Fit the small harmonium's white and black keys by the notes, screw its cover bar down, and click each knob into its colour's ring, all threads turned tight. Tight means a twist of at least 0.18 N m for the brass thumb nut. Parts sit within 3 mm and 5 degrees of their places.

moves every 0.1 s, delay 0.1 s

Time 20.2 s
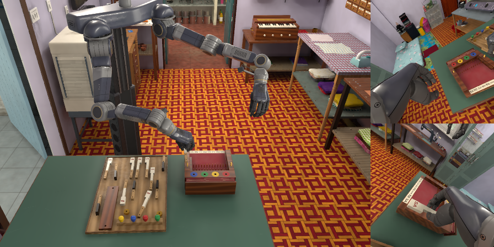C535 R499732530507599510600493499008t515534624i524556626m506558625r490542556l478542551e400695555 L578693547483599500497500600020t515471624i521436625m504436626r488435622l472433609e533639626

R513500501501500500500 L495509513502501498500
R518504502 L493516521503502497500
R519508502 L491522527504503497500e507523532
R514512502500501500500 L490529531505504496500
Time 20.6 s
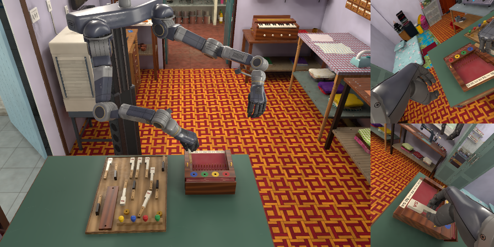C535 R506734530507599511600493499008t515534624i524556626m506558625r490542556l478542551e404693552 L577698554487599504499496600020t515471624i521436625m504436626r488435622l472433609e535647635

R508514501 L490533531505504496500
R502515501 L490538526505503497500
R499512500 L492541519504502497500
R498507500 L495539511
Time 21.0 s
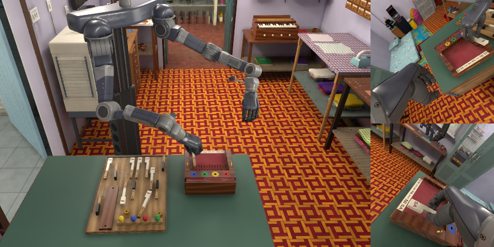C535 R509740530507599511600493498008t515534624i524556626m506558625r490542556l478542551e407692551 L574714566493599511504489599020t515471624i521436625m504436626r488435622l472433609e536658648

L497535505
L498526502
L499516501
L499507501
